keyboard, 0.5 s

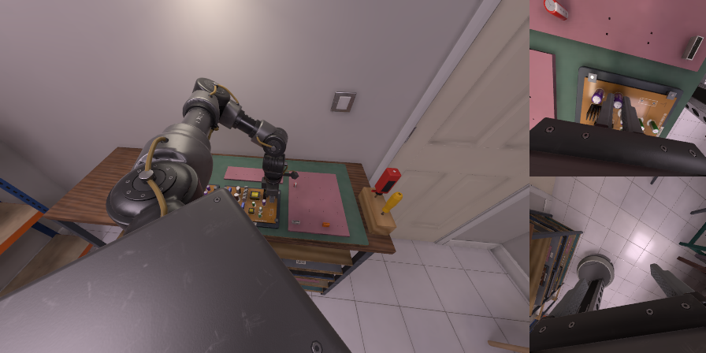R 585 303 -203, 0 100 0, 59 0 -81, 110. L 33 634 472, 0 100 0, -10 0 -99, 15. Base. Head 54 47. Camera 688, 0 73 69, 100 0 0

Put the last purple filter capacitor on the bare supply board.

L> f3 z10
